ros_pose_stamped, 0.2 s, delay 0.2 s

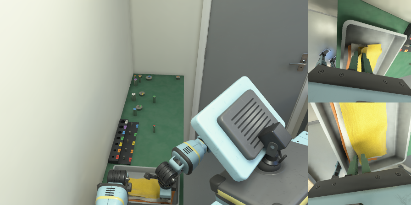R 414 133 46, 14 -13 -98, 71 -68 19, 11. L 544 276 46, 24 -24 -94, 67 -66 34, 11. Base. Camera -141 638 1148, 62 -49 -60, -62 -78 0
right_pose: {position: {x: 0.4139, y: 0.1330, z: 0.0462}, orientation: {x: 0.916, y: 0.390, z: 0.039, w: 0.085}}
right_gripper: {position: 0.0111}
left_pose: {position: {x: 0.5440, y: 0.2757, z: 0.0455}, orientation: {x: 0.909, y: 0.380, z: 0.066, w: 0.160}}
left_gripper: {position: 0.0112}
base: {forward: 0.0000, left: 0.0000, turn_left: 0.000}

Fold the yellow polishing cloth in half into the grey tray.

right_pose: {position: {x: 0.4078, y: 0.1389, z: 0.0509}, orientation: {x: 0.916, y: 0.390, z: 0.038, w: 0.085}}
right_gripper: {position: 0.0141}
left_pose: {position: {x: 0.5385, y: 0.2810, z: 0.0499}, orientation: {x: 0.909, y: 0.380, z: 0.067, w: 0.160}}
left_gripper: {position: 0.0142}
base: {forward: 0.0002, left: -0.0002, turn_left: 0.000}
